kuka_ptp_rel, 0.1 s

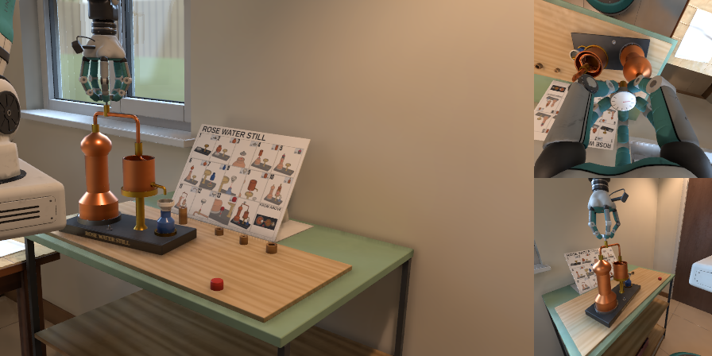R joints -45 16 92 0 72 -20, 437 380 376, 0 0 -100, 42 91 0, 35, tips 0 -25 146, 23 -8 146, 15 21 147, -15 21 147, -24 -8 146. Torso joints 774. Base. Camera -105 -936 492, 62 75 -23, 78 -63 3

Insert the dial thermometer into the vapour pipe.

PTP_REL {A1 0.01, A2 0.15, A3 0.13, A4 0.00, A5 -0.27, A6 -0.01}
GRIP(19.8)
